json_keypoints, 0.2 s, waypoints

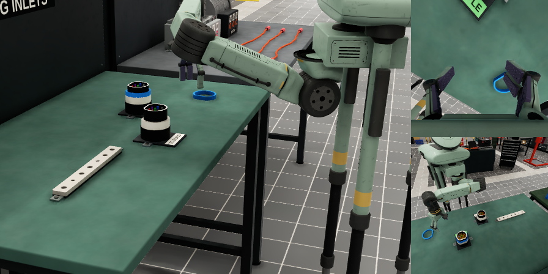R 561 -336 938, 0 1 -100, 42 -91 -1, 100. Base. Camera 546 1578 1460, -1 -94 -35, -100 1 2
{"arm": {"points": [561.5, -337.0, 1057.6, 535.9, -281.5, 938.1, 586.5, -390.6, 937.1]}, "base": [0.0, 0.0, 0.000]}

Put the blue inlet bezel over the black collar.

{"arm": {"points": [544.7, -386.2, 1047.4, 517.8, -332.6, 927.4, 570.4, -440.8, 927.5]}}
